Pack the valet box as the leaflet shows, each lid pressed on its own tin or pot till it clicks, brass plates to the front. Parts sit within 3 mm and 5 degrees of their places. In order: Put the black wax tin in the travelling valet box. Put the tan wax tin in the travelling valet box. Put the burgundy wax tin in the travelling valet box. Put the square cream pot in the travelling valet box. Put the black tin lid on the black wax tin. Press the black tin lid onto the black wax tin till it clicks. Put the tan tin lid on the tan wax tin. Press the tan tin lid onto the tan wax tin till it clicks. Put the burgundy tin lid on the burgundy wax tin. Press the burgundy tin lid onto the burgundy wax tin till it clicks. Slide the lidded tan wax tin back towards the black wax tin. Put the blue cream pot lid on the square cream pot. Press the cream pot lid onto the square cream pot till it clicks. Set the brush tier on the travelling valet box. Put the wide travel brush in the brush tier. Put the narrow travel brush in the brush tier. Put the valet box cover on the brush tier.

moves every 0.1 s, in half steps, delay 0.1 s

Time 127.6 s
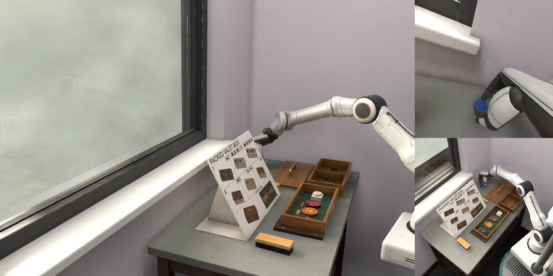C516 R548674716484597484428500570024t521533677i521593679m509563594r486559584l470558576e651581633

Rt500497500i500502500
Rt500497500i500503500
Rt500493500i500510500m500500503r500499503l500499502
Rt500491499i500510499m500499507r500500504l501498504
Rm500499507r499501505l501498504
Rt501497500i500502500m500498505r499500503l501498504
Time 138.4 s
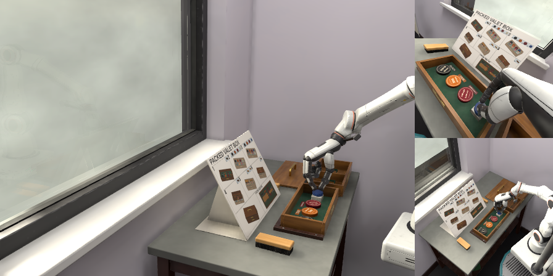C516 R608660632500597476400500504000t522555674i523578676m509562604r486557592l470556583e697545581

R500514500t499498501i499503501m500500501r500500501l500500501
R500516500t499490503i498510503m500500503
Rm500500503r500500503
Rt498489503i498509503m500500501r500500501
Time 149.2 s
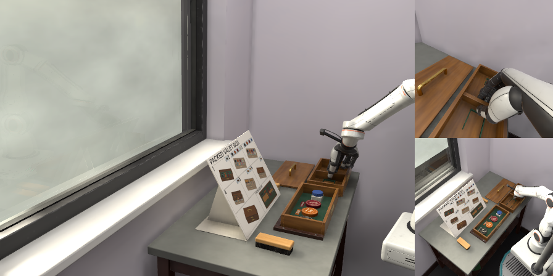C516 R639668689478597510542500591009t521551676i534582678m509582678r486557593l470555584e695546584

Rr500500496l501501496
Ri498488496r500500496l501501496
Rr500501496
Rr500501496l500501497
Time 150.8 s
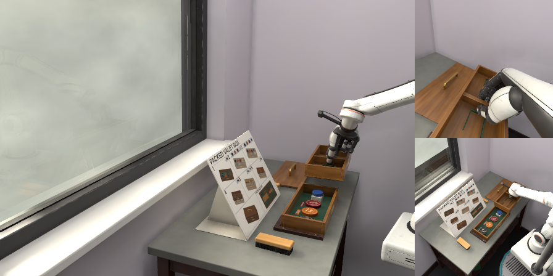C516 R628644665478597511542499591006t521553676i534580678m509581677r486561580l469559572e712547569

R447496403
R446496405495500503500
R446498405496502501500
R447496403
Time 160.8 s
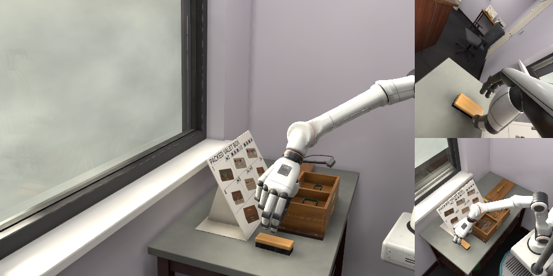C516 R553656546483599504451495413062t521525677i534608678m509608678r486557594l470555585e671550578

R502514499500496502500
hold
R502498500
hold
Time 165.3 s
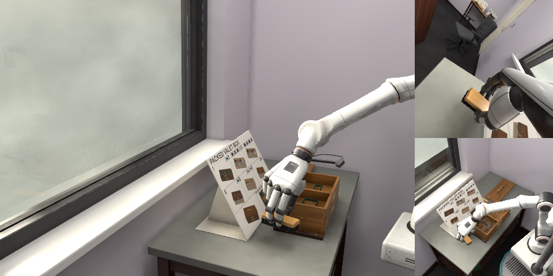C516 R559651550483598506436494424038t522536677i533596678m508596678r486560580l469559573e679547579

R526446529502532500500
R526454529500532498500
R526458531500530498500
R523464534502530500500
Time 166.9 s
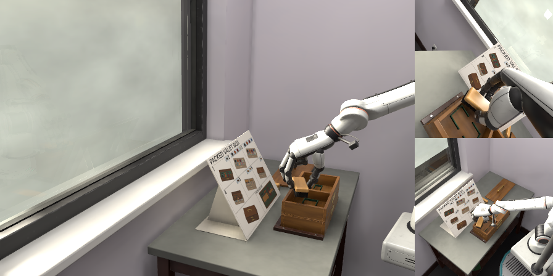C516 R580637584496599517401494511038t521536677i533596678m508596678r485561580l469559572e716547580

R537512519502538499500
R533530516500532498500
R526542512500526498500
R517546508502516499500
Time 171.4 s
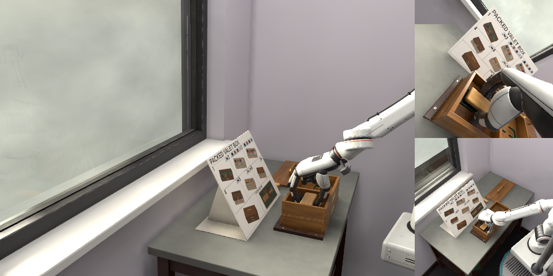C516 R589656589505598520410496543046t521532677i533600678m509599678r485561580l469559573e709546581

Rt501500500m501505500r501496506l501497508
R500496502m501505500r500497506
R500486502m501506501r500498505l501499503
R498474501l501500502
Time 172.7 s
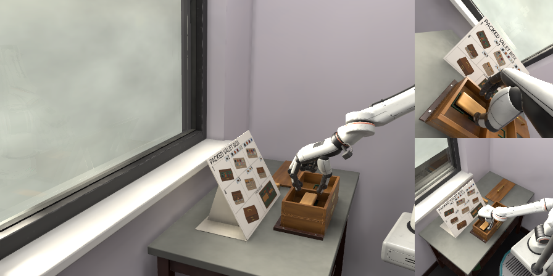C516 R589643589505598520410496543050t521531677i533602678m509602678r486557594l470556584e715547582

Rt499482502i496522503m499476481
Rt500469501i494534501m499463456
Rt501465499i493535497m500468444
Rt501472497i492524495m501486457
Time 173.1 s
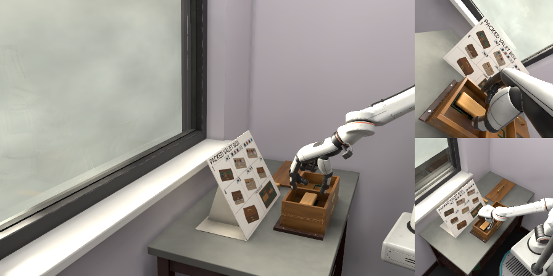C516 R589643589505598520410496543066t521513679i530625681m507575655r486557594l470556584e715547582

Rt500484497m501498474
Rm501500488
Rm500500494
Rm500500498
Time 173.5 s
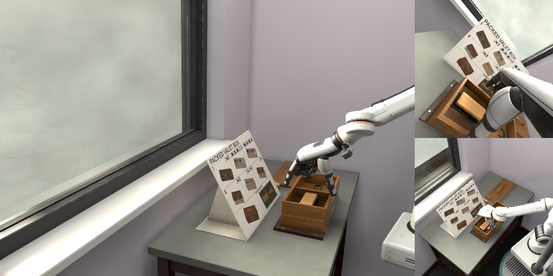C516 R589643589505598520410496543099t521485675i522648676m509562608r486557594l470556584e715547582

hold
hold
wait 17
R501474515498500501500t500507502i499491502
R498450534494502501500t500510502i499488502
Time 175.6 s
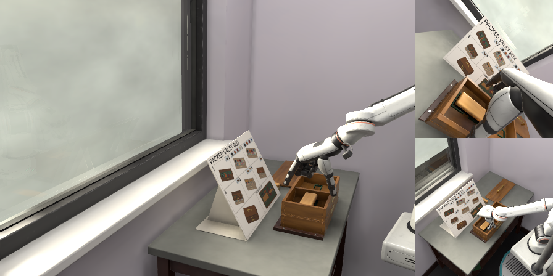C516 R589643589505598520410496543099t521484675i522648676m509562606r486557594l470556584e715547582

R494440562489502502500t500508501
R492450586485502503500t500504500i500495500
R492462603483504504500t499503500i500497500
R493476609482508506500t499504500
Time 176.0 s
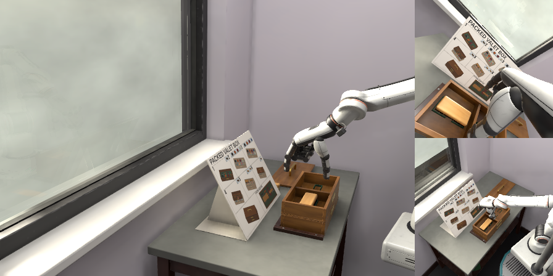C516 R587631603504599510411499545083t522494677i521635678m509562606r486557594l470556584e719548578

R494492614484510508500t500501500
R496504614485512511500t500506501i500493501m500500498r500500498l500500499
R498516613485516513500t500501500i501500500m500500499r500499500l500499501
R499524611485516513500t500503500i500497500r500500499l501500500
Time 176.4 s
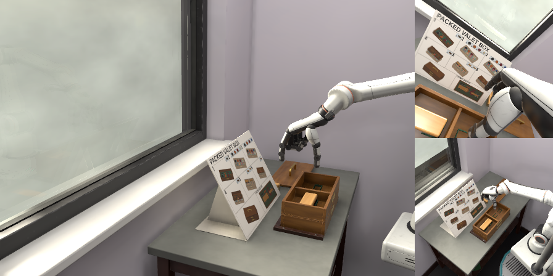C516 R585630626498600495414500551076t521499677i521631679m509562605r486557593l469556584e712547574

R495530610487514511500t500508501i500492501m500500497r500501497l501500497
R489534606489512512500t500499500i500501500m500500501r500501500l501500500
R477540599489506510500t500497499i500506499r500500501l500500501
R462544592492498508500
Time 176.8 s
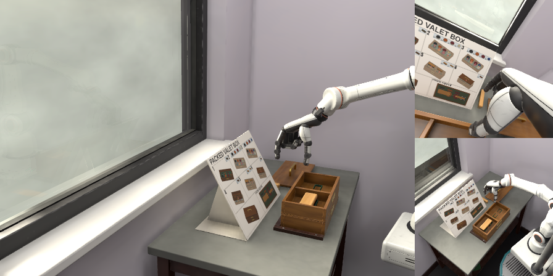C516 R583637649488598484419500559072t521502678i521629679m509561604r486558592l470556583e699545579

R443550577495488505500l500500501
R432554560497480503500
R437560541498478501500
R451562525500482502500
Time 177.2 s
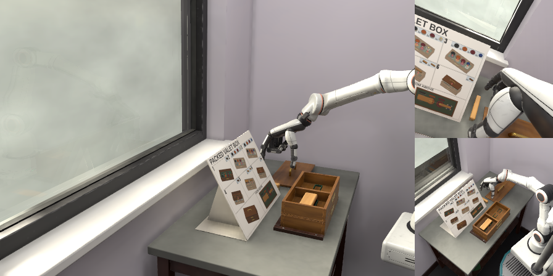C516 R571647665488597478413501549078t521499676i521635678m509562605r486557593l470556585e681549596

R473556512
R487544501501496502500
R497524497
R499508496500500502500
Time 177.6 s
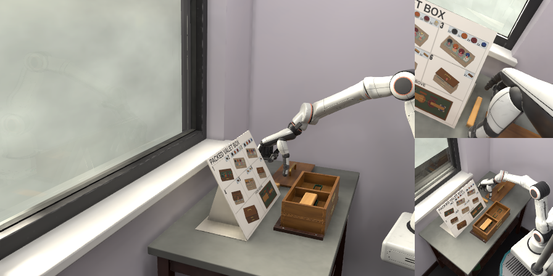C516 R565658668490597477410501543078t521499676i521635678m509562606r486557593l470556585e672554606

hold
hold
hold
hold
R501500496
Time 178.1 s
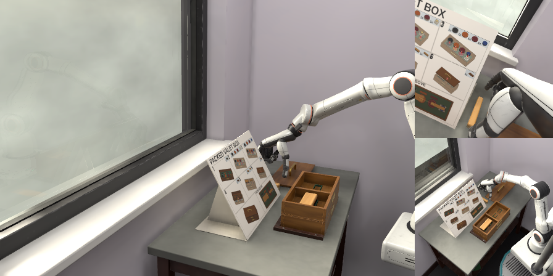C516 R565658668489597476410500543078t521499676i521635678m509562606r486557593l470556585e671554606

hold
hold
R502498499
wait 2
R502518499
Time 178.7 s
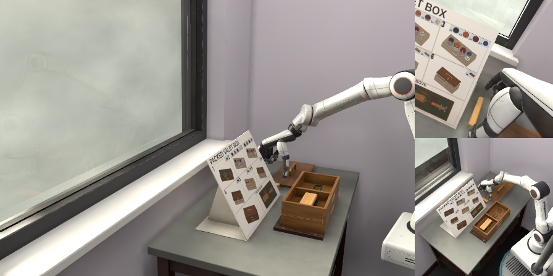C516 R565658667489597476410500543078t521499676i521635678m509562606r486557593l470556585e671554606

R503538497
R501542494
R501530496
R502526499
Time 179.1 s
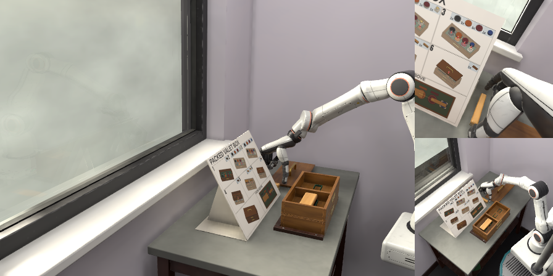C516 R565666667489597476410500543078t521499676i521635678m509562606r486557593l470556585e670555608

R502526499
R502516500
hold
hold
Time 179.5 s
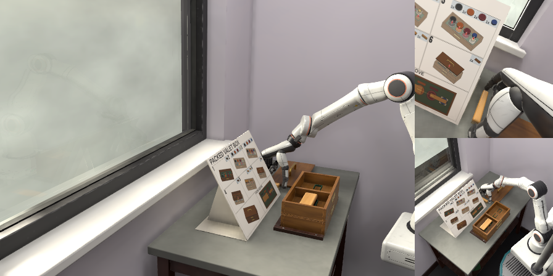C516 R565670667489597476410500543078t521499676i521635678m509562606r486557593l470556585e668556609

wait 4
R500496500
hold
hold
hold
Rt500506500i500494500
hold
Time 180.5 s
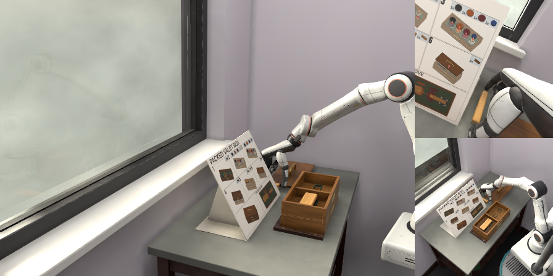C516 R565670667489597476410500543078t521499676i521635678m509562606r486557593l470556585e668556609

Rt500505500i500494500
Rt500505500i500494500
Rt500505500i500494500
Rt500505500i500494500
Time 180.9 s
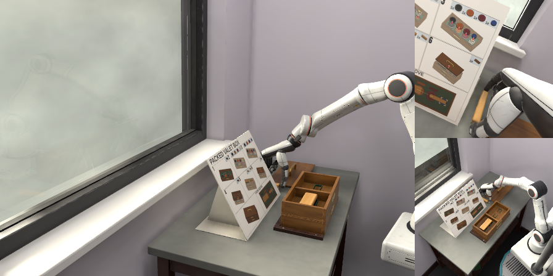C516 R565670667489597476410500543068t521505676i521627678m509562606r486557593l470556585e668556609

Rt500503500
Rt500509501i500490501m500500497r500500497l500500498
Rt501515500i501485500m500499495r500500496l501500496
Rt501516500i501484500r500500496l501501496
Rt501517500i501484500m500500495r500500496l501501496
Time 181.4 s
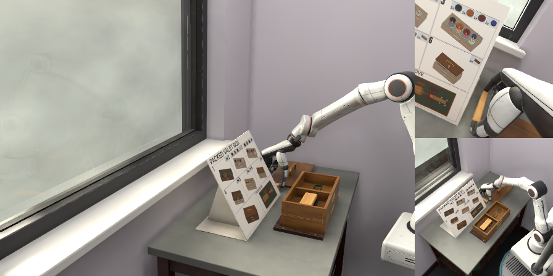C516 R565670667489597476410500543063t521507677i521623678m509561602r486557590l470556582e668556609

Rm501500495r500500496l501501496
Rr500501496
Rm500500496r500501496l500501497
Rm500500496r499501496l500501497
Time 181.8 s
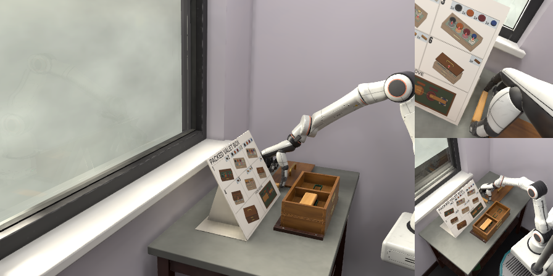C516 R565670667489597476410500543063t521508677i521623678m509561596r486558585l470557577e668556609

R504488499
R506470499502498500500m500501496r499501497l500501497
R515448499502490500500
R529432499500480500500
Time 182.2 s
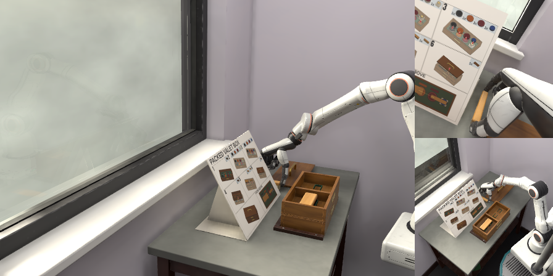C516 R566666667489597477409500542063t521508677i521623678m509562591r486559581l469558574e669555608

R546428498498470500500t500516500m500502498r500502499l500501499
R554432498499464498500
R556442497499462498500
R557450495499460498500
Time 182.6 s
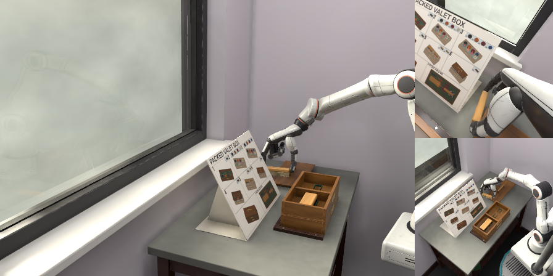C516 R575651666494597476402499521065t521508677i521623678m509564589r486560580l469560572e675553606

R554456490499460498500
R553458484499460498500
R551460475497460497500
R545464465497460497500
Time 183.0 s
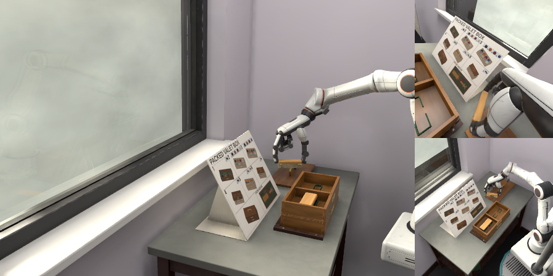C516 R587642663501597476400499492065t521508677i521623678m509564589r486560580l469560572e678552606

R540468454497460497500
R537472441497460497500
R532480434497460497500
R526488434499460498500
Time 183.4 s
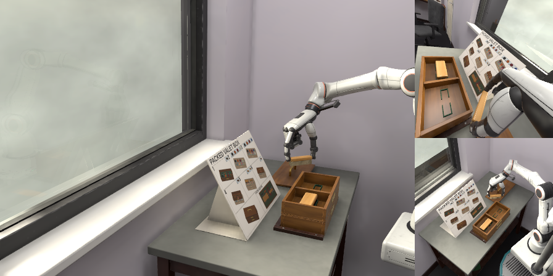C516 R595636653508597477407499464065t521508677i521623678m509564589r486560580l469560572e680551604

R521496439499460496500
R519504445497460495500
R518510449497460497500
R517514453497460497500
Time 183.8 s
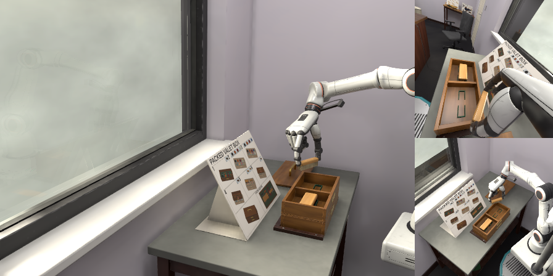C516 R600635641515597481421500439065t521508677i521623678m509564589r486560580l469560572e680550601

R514516456497462497500
R514520458499462498500
R513524462499462498500
R513530464499464498500
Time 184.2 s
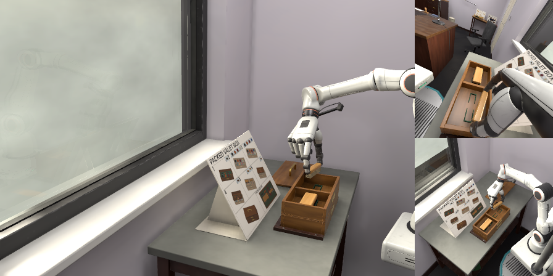C516 R603639632520597486442500419065t521508677i521623678m509564589r486560580l469560572e677550601

R511536472499472498500
R509538480498482500500
R505528489498490500500
R503512495
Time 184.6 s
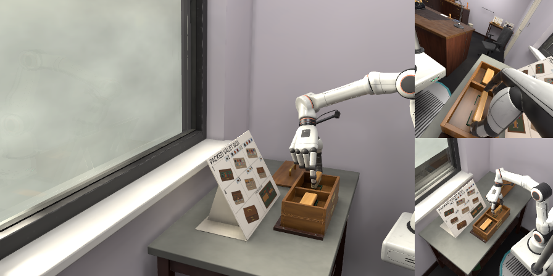C516 R605647627523597489457500410065t521508677i521623678m509564589r486560580l469560572e674551601

R502502499
hold
hold
R504500501493500503500
R503500503486500505500
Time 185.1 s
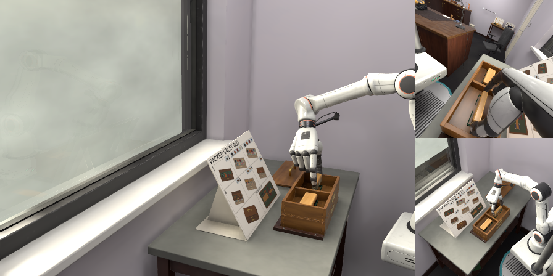C516 R605648626523597489458500409065t521508677i521623678m509564589r486560580l469560572e673552601

R503502503484500507500
R503502503484498507500
R503506503
R502506500
